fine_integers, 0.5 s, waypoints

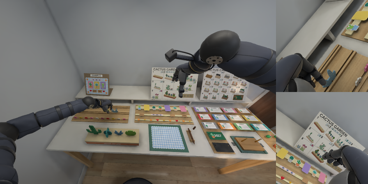R 487 -149 467, 0 0 -100, 100 0 0, 96, tips 15 -12 123, 21 106 124, 4 106 125, -13 107 122, -28 104 102. L 571 269 133, 1 -3 -100, -93 37 -2, 6, tips 15 -32 124, 15 -62 126, 7 -43 74, -10 -40 66, -21 -39 59. Base. Head 5 41. Camera 134 7 729, 75 6 -66, 8 -100 0
48656,-14929,46725,-22209,-22213,4,9600,1493,-1204,12306,2111,10564,12424,395,10632,12532,-1255,10668,12163,-2815,10436,10223,57121,26912,13261,17644,-25925,490,567,1538,-3203,12406,1526,-6194,12571,669,-4346,7386,-960,-3976,6560,-2120,-3933,5926,0,0,0,796,7192

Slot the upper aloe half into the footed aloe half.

48660,-14925,46733,-22209,-22213,1,9600,1492,-1200,12307,2112,10562,12425,393,10631,12533,-1256,10666,12164,-2815,10434,10224,63094,27728,10832,23027,-21328,42,554,1541,-3207,12410,1516,-6193,12488,665,-4357,7389,-963,-3985,6573,-2125,-3966,5892,15,1,-5,818,7213
